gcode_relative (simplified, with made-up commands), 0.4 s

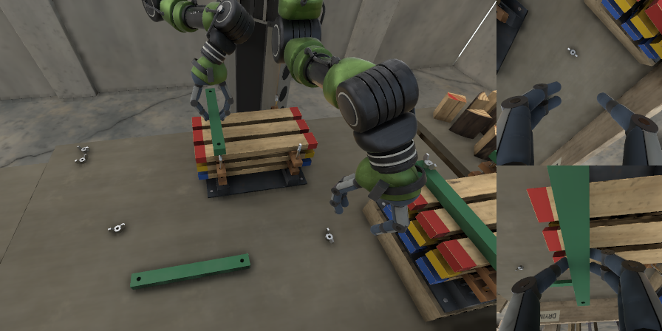R 243 87 204, 17 18 -97, -72 70 0, 25, tips 0 -22 145, 12 21 146, -12 20 147. L 345 525 228, 0 -1 -100, 17 98 -1, 53, tips 0 35 145, 12 -35 147, -12 -34 146. Base. Camera 659 475 629, -55 -36 -75, -56 82 3

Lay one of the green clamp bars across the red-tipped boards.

T1 G91 G1 X-0.8 Y1.5 Z-8.4 A-1.6 B-0.2 C-0.1 S9.8
T2 G91 G1 X33.2 Y59.5 Z-15.8 A0.1 B0.2 C0.0 S52.9
